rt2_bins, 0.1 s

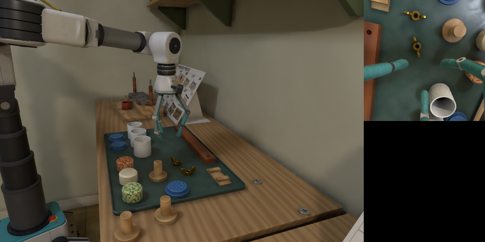R 405 -629 113, 0 1 -100, -80 60 1, 64, tips 0 -38 200, 33 19 200, -33 19 200. Base. Camera -50 -1271 426, 60 74 -32, 78 -63 1

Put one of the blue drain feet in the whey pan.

0 120 112 124 128 130 117 161 128 128 128 128 128 128 128 128 128 128 128 128
